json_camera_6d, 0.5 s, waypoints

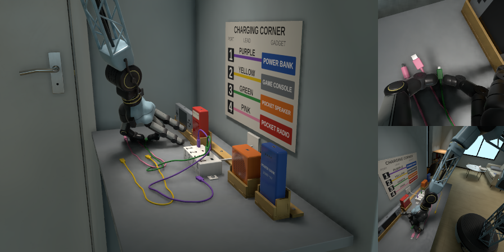R -145 46 1299, 17 71 69, 98 -5 -20, 9, tips 0 -19 158, 30 125 157, 0 14 160, -30 125 157. Camera 393, -2 -96 -27
{"arm": {"position": [-0.145, 0.046, 1.299], "rotation": [0.107, -0.705, 0.701, 0.980, -0.046, -0.196], "gripper": 0.009, "thumb": [0.000, -0.019, 0.158], "index": [0.030, 0.125, 0.157], "middle": [0.000, 0.014, 0.160], "ring": [-0.030, 0.125, 0.157]}}

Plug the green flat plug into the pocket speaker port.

{"arm": {"position": [-0.144, 0.046, 1.299], "rotation": [0.106, -0.705, 0.701, 0.979, -0.048, -0.196], "gripper": 0.000, "thumb": [0.000, -0.015, 0.157], "index": [0.030, 0.120, 0.161], "middle": [0.000, 0.006, 0.157], "ring": [-0.030, 0.120, 0.161]}}
